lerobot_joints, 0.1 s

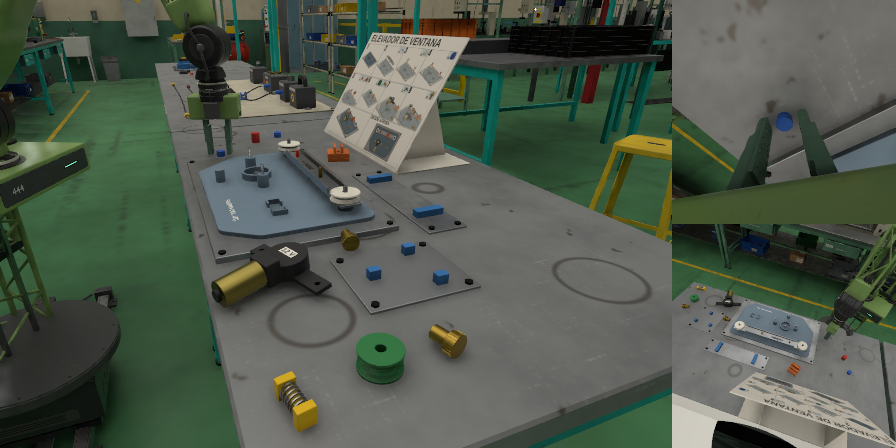R joints -2 30 128 0 22 -94, 658 22 6, 0 0 -100, 100 10 0, 34. Torso joints 561. Base. Camera 1014 -997 301, -7 90 -42, 100 7 -1
{"j1.pos": -2.0, "j2.pos": 29.8, "j3.pos": 128.2, "j4.pos": 0.2, "j5.pos": 22.0, "j6.pos": -93.8, "grip.pos": 32, "t1.pos": 560.8, "forward.pos": 0.0, "left.pos": 0.0, "turn_left.pos": 0.0}

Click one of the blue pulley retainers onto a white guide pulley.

{"j1.pos": -2.0, "j2.pos": 30.2, "j3.pos": 128.4, "j4.pos": 0.2, "j5.pos": 21.3, "j6.pos": -93.9, "grip.pos": 32, "t1.pos": 560.9, "forward.pos": -0.1, "left.pos": 0.0, "turn_left.pos": 0.0}
